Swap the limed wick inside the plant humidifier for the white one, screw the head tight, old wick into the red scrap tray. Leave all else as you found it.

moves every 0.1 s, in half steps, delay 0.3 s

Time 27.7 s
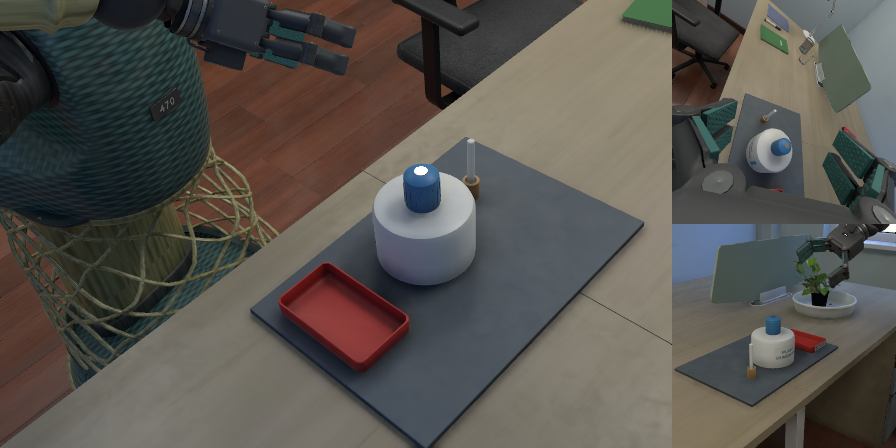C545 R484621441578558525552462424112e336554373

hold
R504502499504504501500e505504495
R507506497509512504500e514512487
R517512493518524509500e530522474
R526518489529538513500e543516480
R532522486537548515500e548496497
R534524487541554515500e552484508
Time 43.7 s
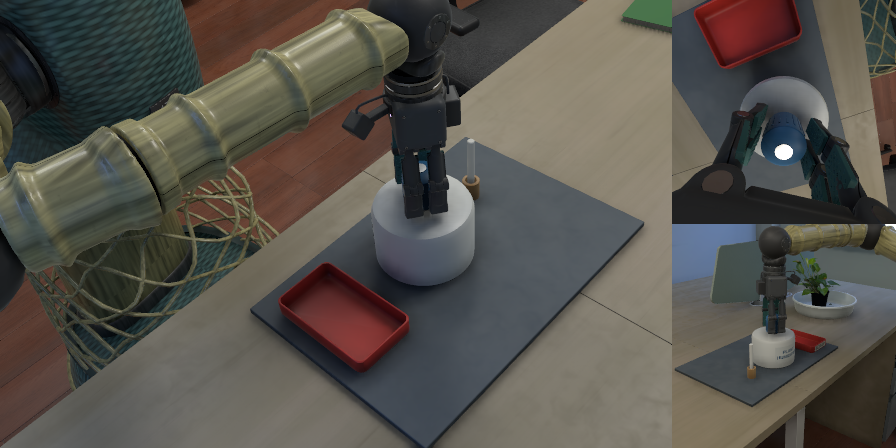C545 R508664427500600500487500599053e411606355

R500498502500604500500
R500498502500606500500
R500498500500606500500
R500498500500604500500e498476509
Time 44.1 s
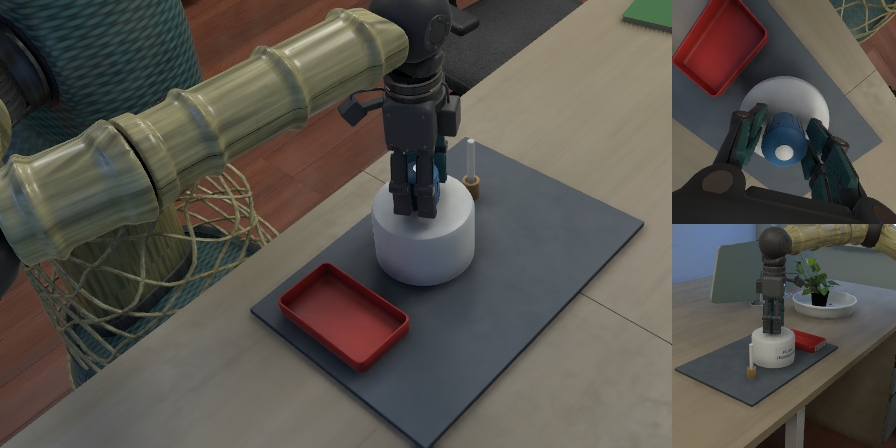C545 R508664427500600500537500593053e411603356

R500498500500606500500
R500500500502604500500
R500498502502600500500
R500498502500566500500
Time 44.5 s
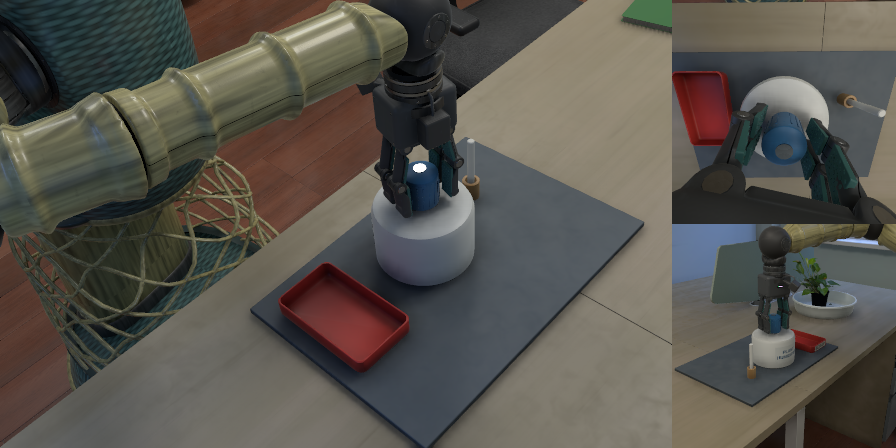C545 R508664427500600500588500547053e410596358

hold
R500500500500504500500
R500500500500500500478
R500500500
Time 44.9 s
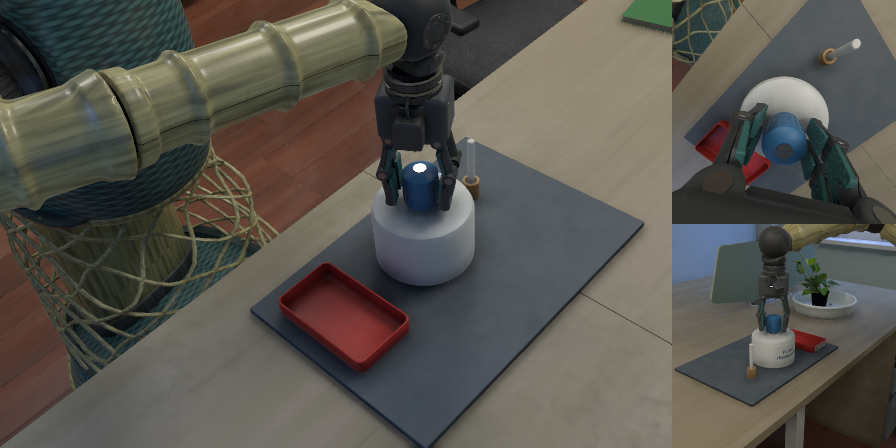C545 R508664427500600500596500472053e409590360

hold
hold
hold
hold
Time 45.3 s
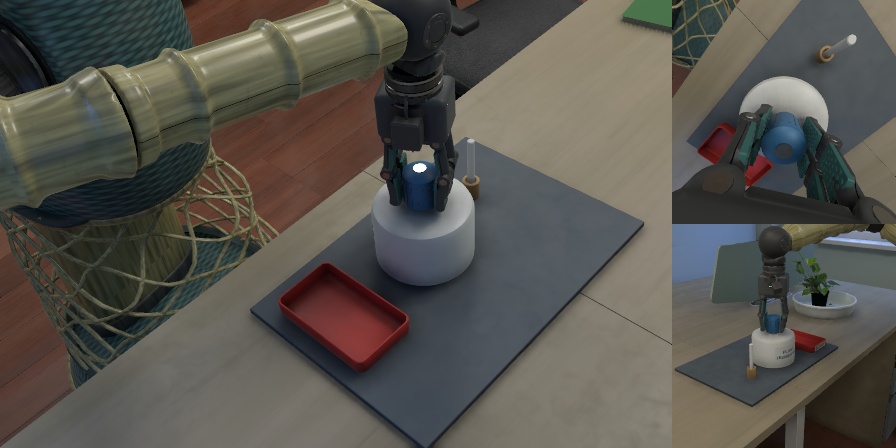C545 R508664427500600500595500470041e409590361

R500500500500456500500
R500500500500412500500
R500500500500398500500
R500500500500398500500e506536487
R500500500500398500500
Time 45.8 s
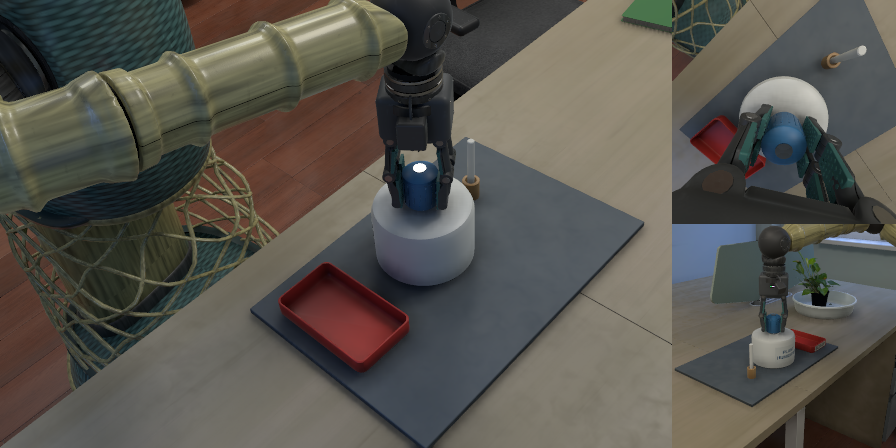C545 R508664427500600500600500493041e409591360

R500500500500398500500
R500500500500398500500
R500500500500398500500
R500500500500396500500
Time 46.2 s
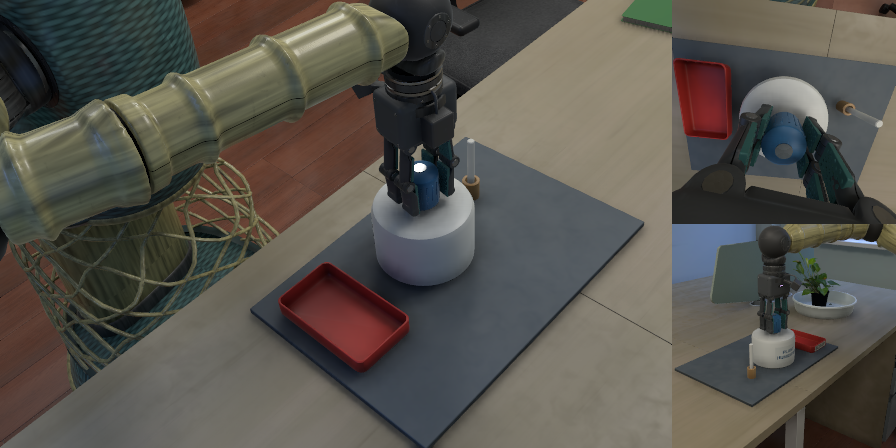C545 R508663427500600500576500565041e410598357

R500500502500404500500e505530493
R500498502500442500500
R500496500500480500500
hold
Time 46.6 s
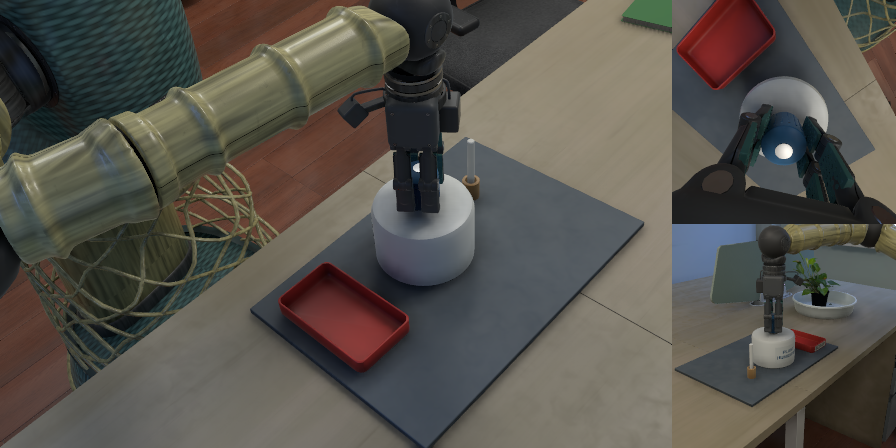C545 R508663427500600500509500600041e411603356

R500498502
hold
hold
hold
hold
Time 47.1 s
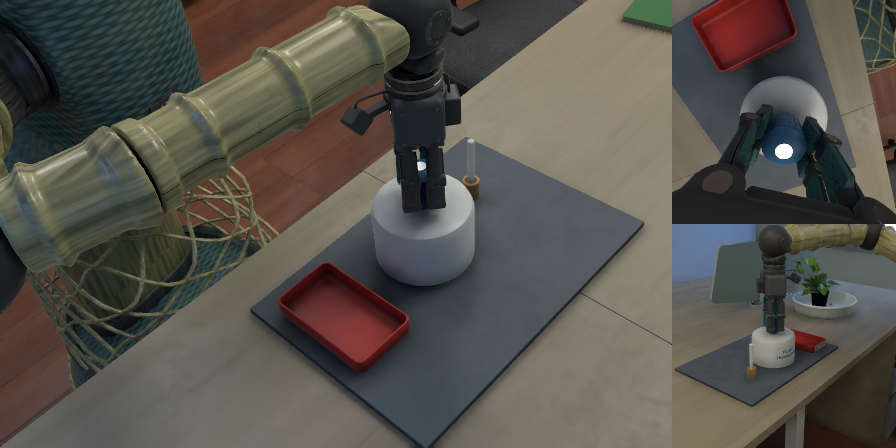C545 R508663427500600500492500600041e411606355

R500486500500508500500
R500470500500518500500
R501454496500534500500
R504450487500552500500
R510468468500572500500
R517494448500586500500
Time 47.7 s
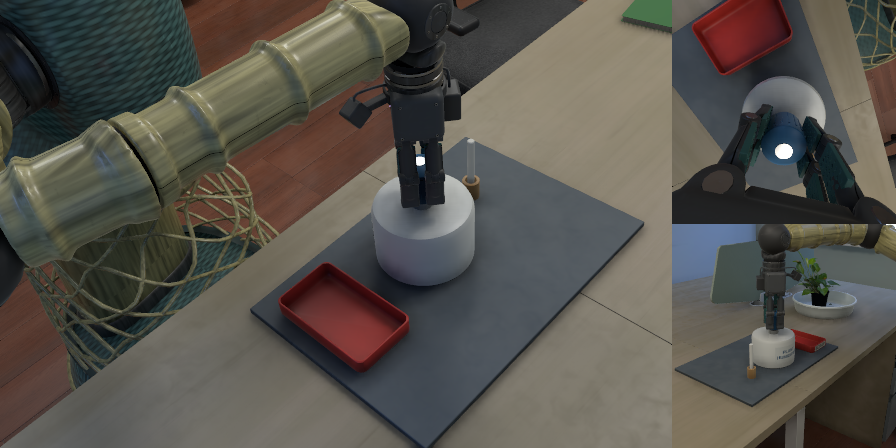C545 R508660427500600500499500600041e411604356

R520518431500598500500e482500491
R520532423500602500500e482504489
R522536421500606500500e484502493
R522536425498606500500e487500494
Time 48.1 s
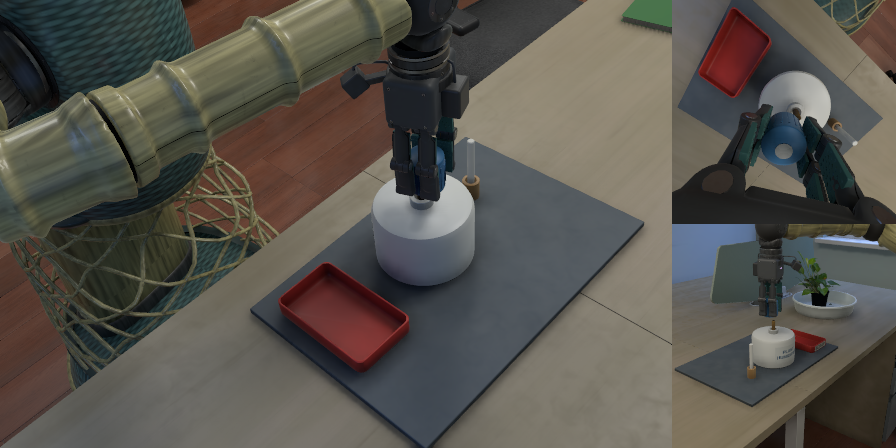C545 R510653420500600500549500587041e408598357

R518542434498606500500e491502496
R514550446498604498500e493504495
R509560464498604498500
R507568480500600500500
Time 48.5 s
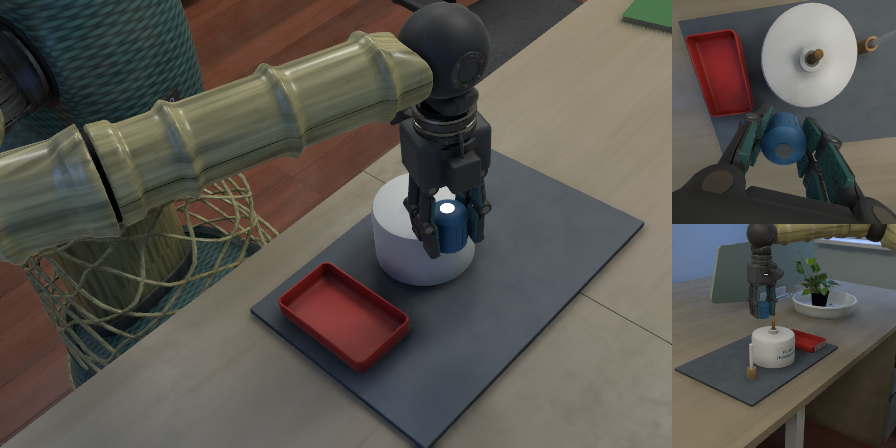C545 R514660405499600501593500536041e405599355

R504570491500594500500
R503568493500588500500
R502552498500562498500
R500538500500536498500
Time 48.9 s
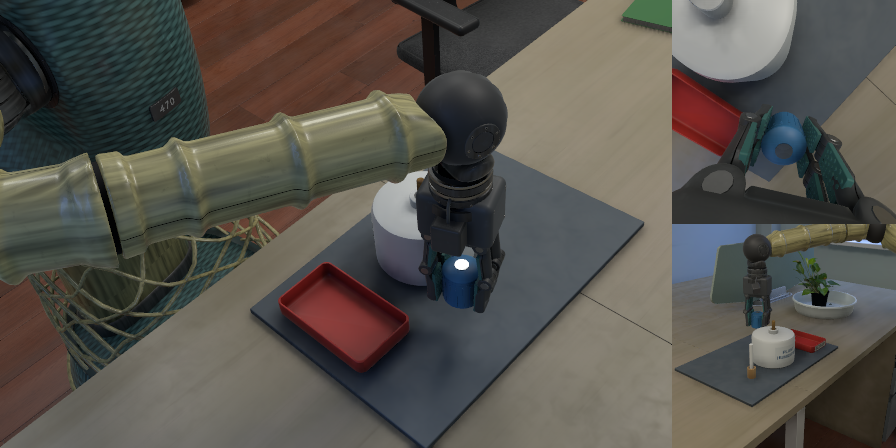C545 R517674394500600500587501450041e405600354

R498522500500516500500
R500512500
hold
R500504502
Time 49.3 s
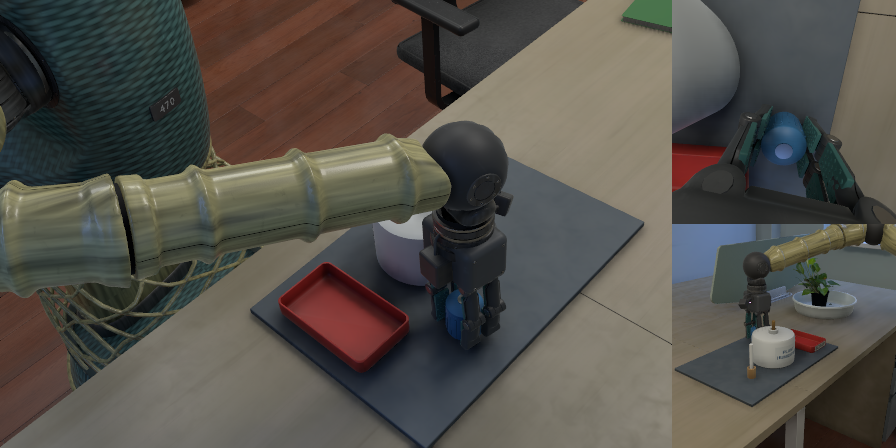C545 R517686393500600500553500415041e406602354

hold
hold
R500500500500500500500
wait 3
R500500502500500500519
hold
hold
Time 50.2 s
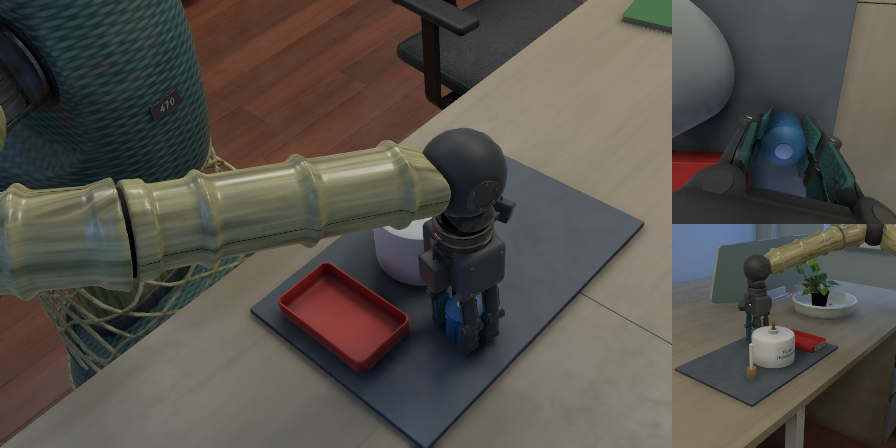C545 R517688393500600500551500414041e407602354

hold
R500494500
R500482500
R500464502
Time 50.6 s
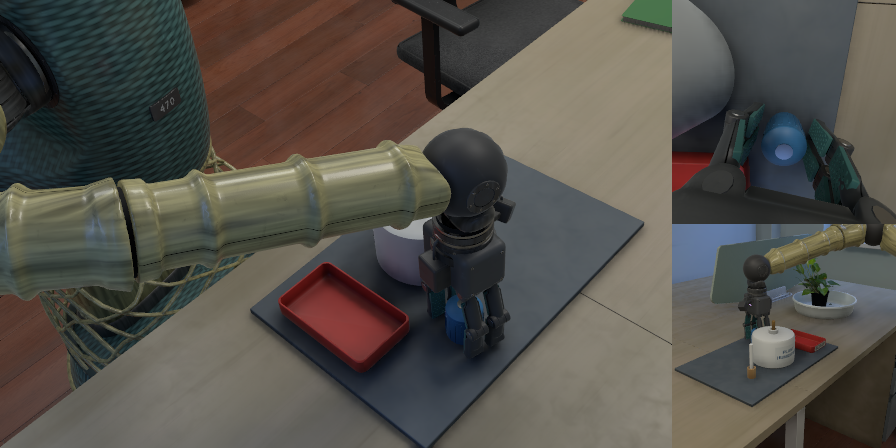C545 R517688393500600500551500414060e407602354

R499436506498502498500
R496412511497508493500
R492402520495516485500
R489402527494524477497
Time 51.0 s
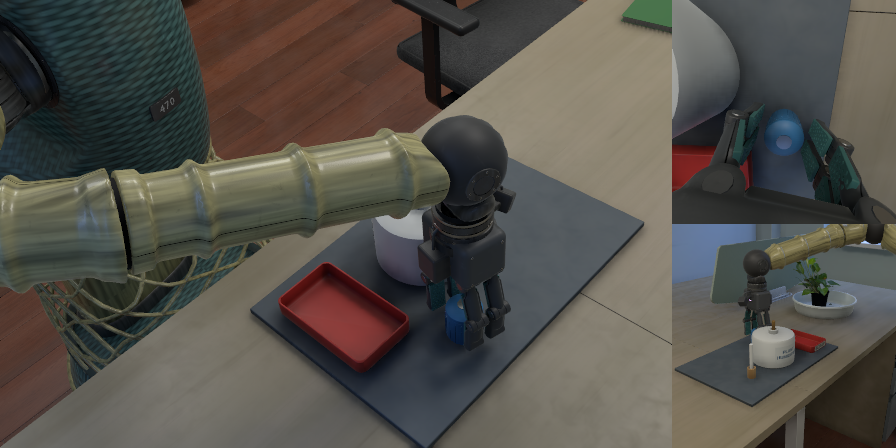C545 R517682393500600500551500414060e406600355

R486404533492530469500
R485410541493532465492e442452503
R481432550499534462500
R478460557502536457492
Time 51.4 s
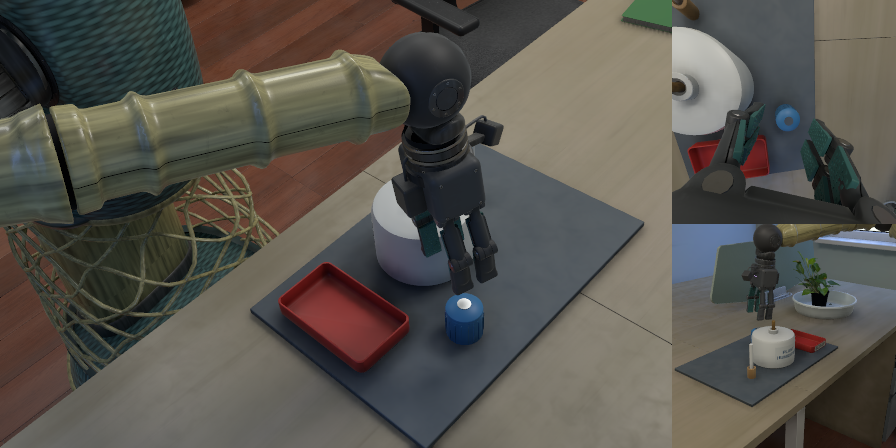C545 R516661398514599494537489408058e398589356

R475486564506538454500
R472502570510536453496e467490496
R471512571514532453500e480506493
R472514568516530454500e492516489
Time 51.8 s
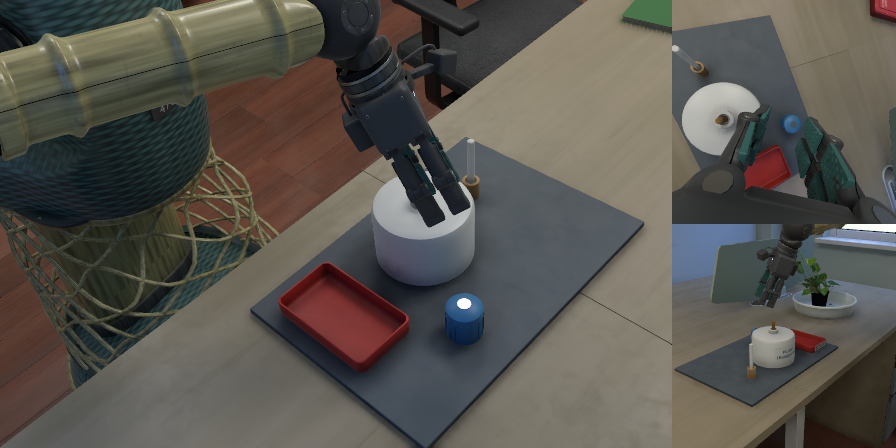C545 R511648409541590485506481402044e386580357

R478510557515522463500
R487506537511514473500
R493504518508506486500
hold
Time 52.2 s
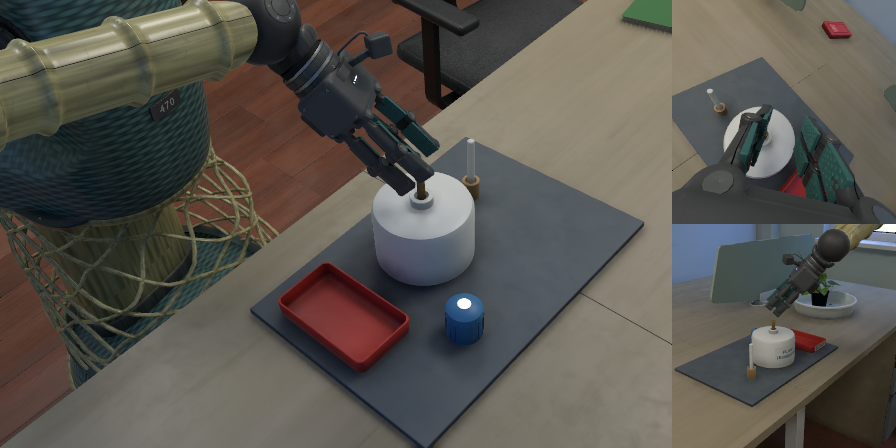C545 R505650425566573481478494403040e382580356

hold
hold
hold
hold
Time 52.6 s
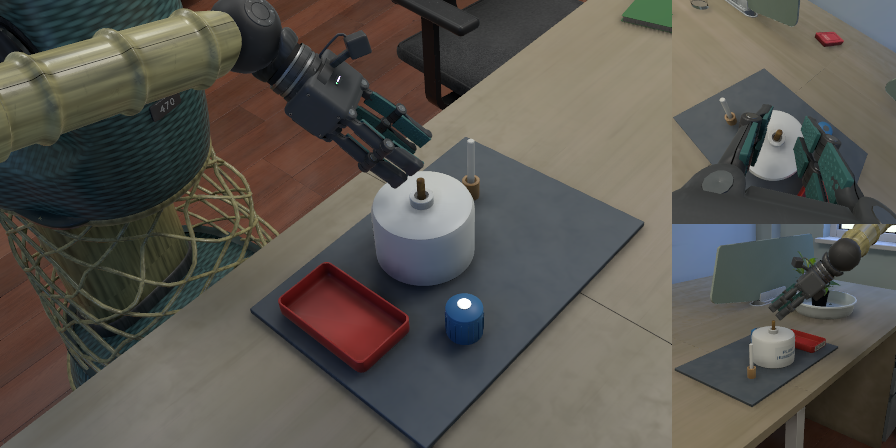C545 R504651428571567481474500403040e382582355

hold
R504504501500500500493
R508510499500500500486
R512518498
R516524497500500500494
R518528499
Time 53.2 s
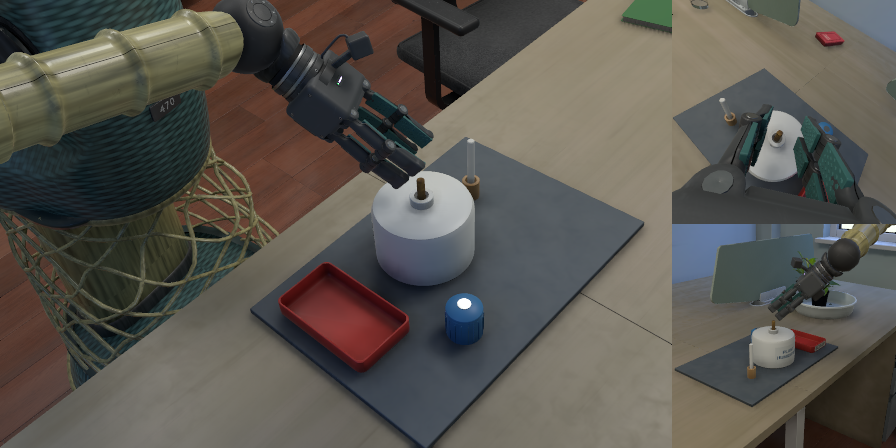C545 R504651428571568481474500403040e382582355

R516528497
R512520498
R508512499
R504506499
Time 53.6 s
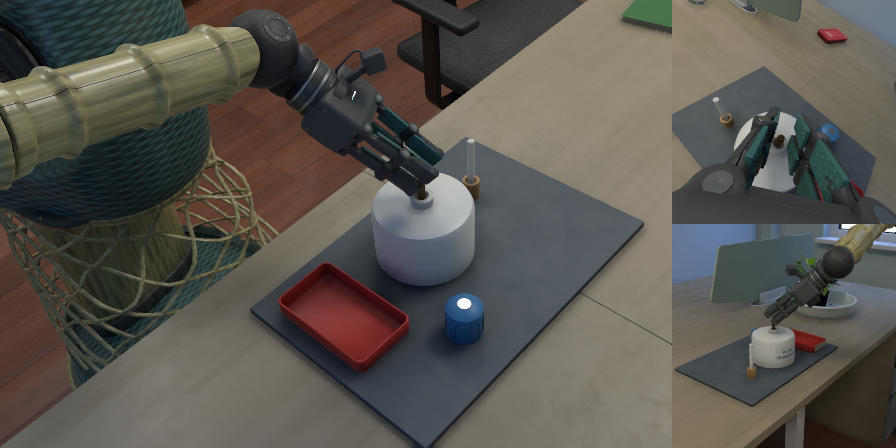C545 R508657427571568481474500403022e386585355

hold
hold
R500498502500500500486
hold
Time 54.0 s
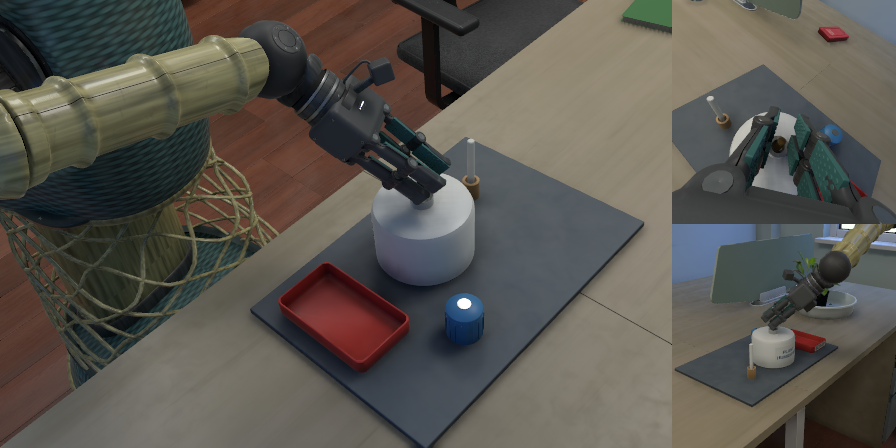C545 R509659427571568481474500403022e388587354

R500500500
hold
hold
hold
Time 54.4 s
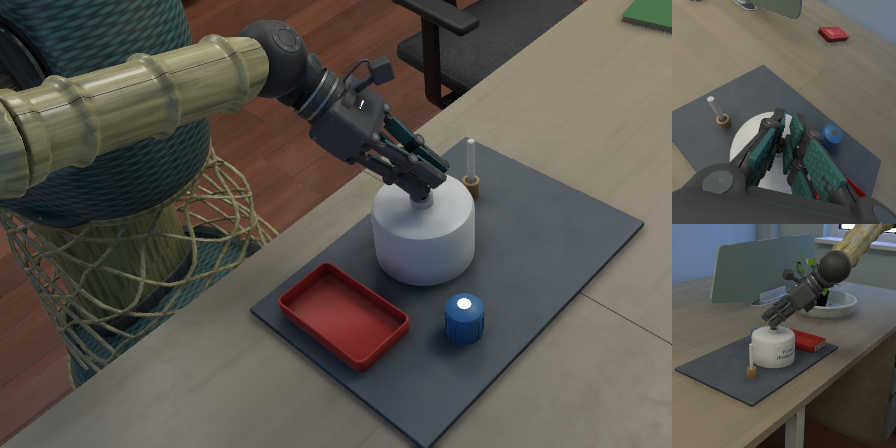C545 R509659427571568481474500403009e388586354

R500488502
R500472502
R500450502
R498434500
R498424500
R498424498500502502500
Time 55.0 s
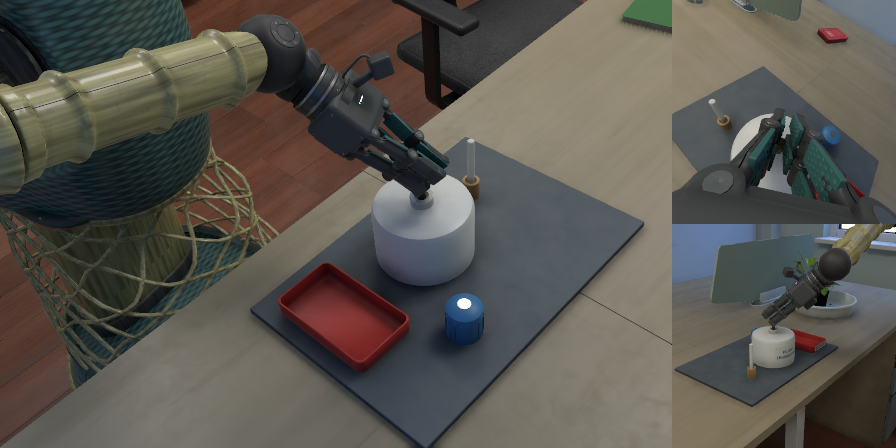C545 R509656427571568481474500403009e387585355

R493444487502504510500
R487470474506506519500e478486502
R478498457509510529500e481498495
R469522445513514538500e487504494
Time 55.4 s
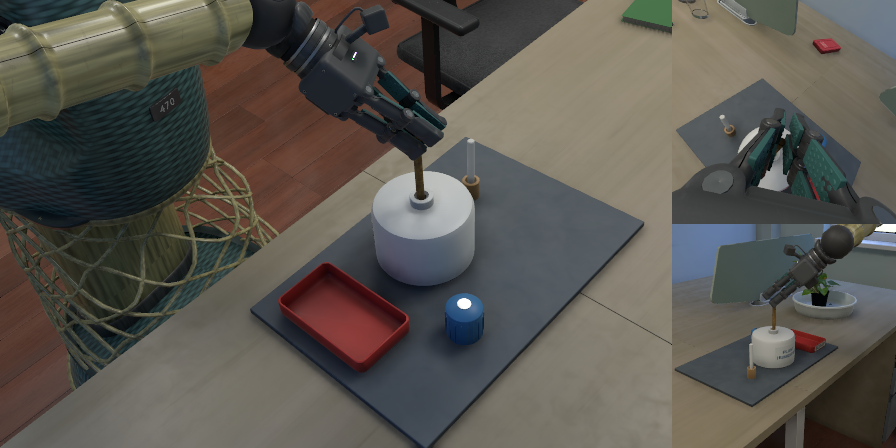C545 R509641427571568481473500404009e382577358

R465532442514516542500e490510492
R464534440516516542500
R464536438518516543500
R465538442520518543500
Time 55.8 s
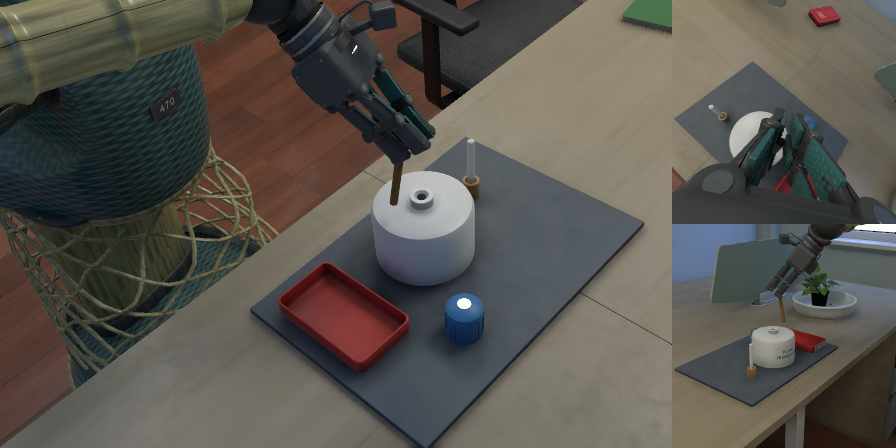C545 R504640418554582481466500406009e377576357

R468546449520518543500
R473556456520516541500
R482570467522516541500
R486580478524516540500
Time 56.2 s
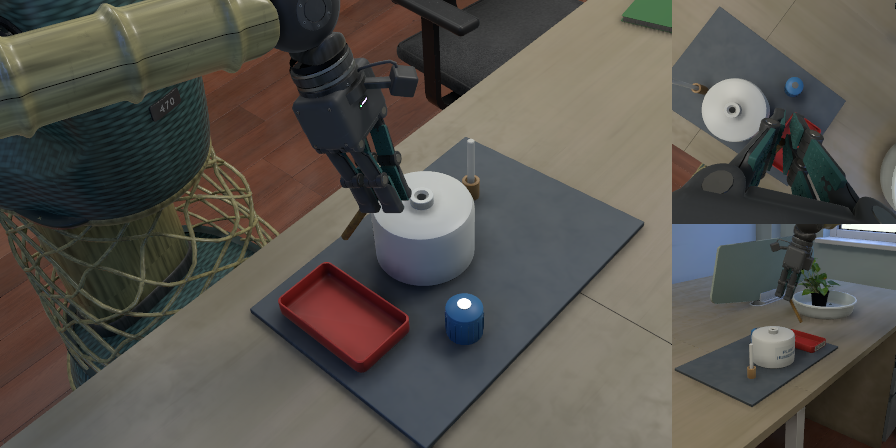C545 R496647405523597489455501411009e377580355

R489582486523516538500e546552487
R490576488523516534500
R492558489519512525500
R495534495513506516500
